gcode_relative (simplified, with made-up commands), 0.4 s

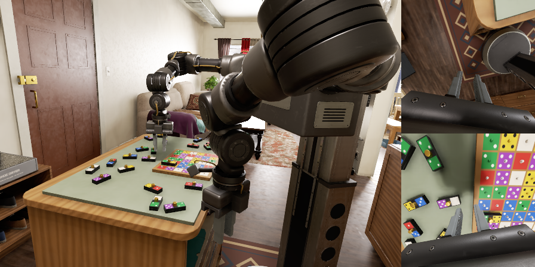R 472 -302 78, 0 0 -100, -97 25 0, 26. L 372 276 67, 0 0 -100, -83 -55 0, 26. Base. Camera 545 701 413, -24 -94 -25, -97 23 5

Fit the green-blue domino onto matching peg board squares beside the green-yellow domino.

T1 G91 G1 X47.5 Y-98.1 Z0.2 A0.1 B-0.1 C20.7 S26.2
